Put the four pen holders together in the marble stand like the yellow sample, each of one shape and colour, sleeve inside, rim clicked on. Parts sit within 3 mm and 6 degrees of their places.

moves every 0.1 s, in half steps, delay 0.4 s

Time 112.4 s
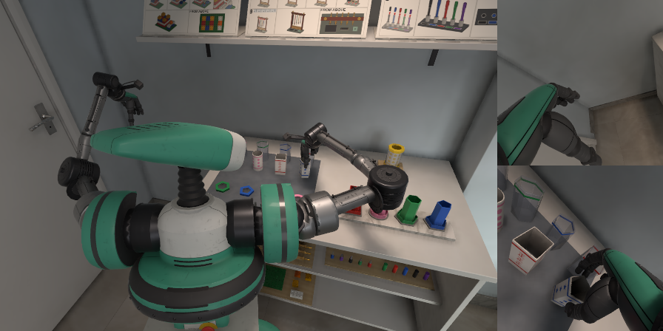C536 R552674493500600500510500600051t515513625i524580626m507580625r490540566l479539560e585626391 L376623511500600500501500400096t515512623i521394624m504394625r487393622l472396602e357628424

Ri500495500m500495500
Rt499505500i500494500m500495500
Ri500494500m500495500
Rt500505500i500494500m500495500
R500500500t500501500i500498500m500499500
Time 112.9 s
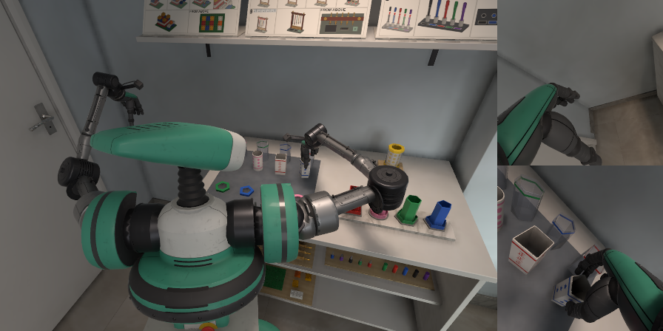C536 R552674493500600500510500600045t516517625i524577626m507577625r490540566l479539560e585626391 L376623510500600500501500400096t515512623i521394624m504394625r487393622l472396602e357628424

Rt501507499i499497499m500498499r500500499l500500499
Rt501511498i499496499m500497499r500500497l500500498
Rt501514497i499494498m500495498l501500497
R503490498t501512497r500500497
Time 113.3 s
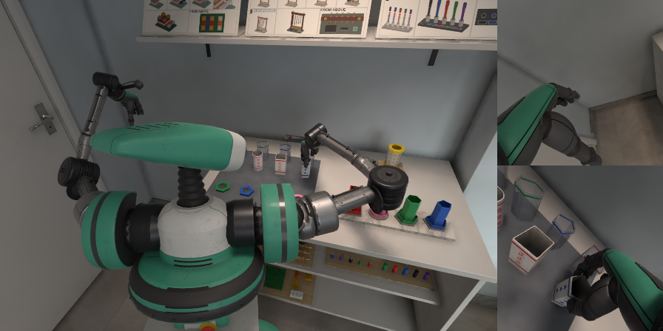C536 R552674493500600500510500600037t515519625i524571626m507572626r490540566l479539560e585626391 L376623510500600500501500400096t515512623i521394624m504394625r487393622l472396602e357628424

R508472494t501513497i499492498m500493498r500500497l501501497
R526458481t501512498r500500497
R551456461500502500500i499493499r500500497l500500498
R572458446r500500497l500500498
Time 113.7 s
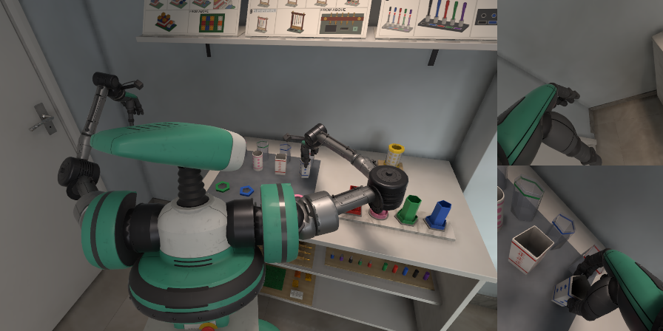C536 R552674493500600500510500600035t515521624i524571625m507572625r490540564l479539557e585626391 L376623510500600500501500400096t515512623i521394624m504394625r487393622l472396602e357628424

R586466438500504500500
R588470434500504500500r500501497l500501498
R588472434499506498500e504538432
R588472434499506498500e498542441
